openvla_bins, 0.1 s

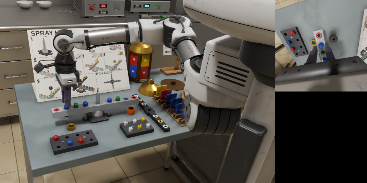R -255 37 963, -9 89 45, -45 -44 78, 26. Base. Camera 590, 9 -88 -46

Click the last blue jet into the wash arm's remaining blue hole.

133 128 114 128 128 128 61 128 128 128
